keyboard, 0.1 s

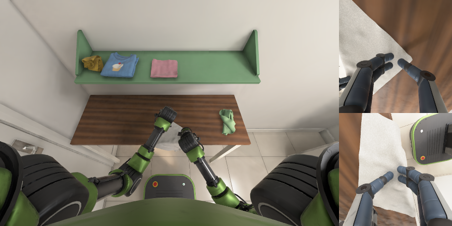R 85 798 280, -7 99 9, -18 7 -98, 8, tips 0 -13 145, 12 12 147, -12 12 147. L -8 785 402, 0 100 0, 0 0 100, 8, tips 0 13 145, 12 -12 147, -12 -12 147. Base. Camera 1616, 0 85 52, 100 0 0

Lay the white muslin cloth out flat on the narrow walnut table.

R> z4 L> f3
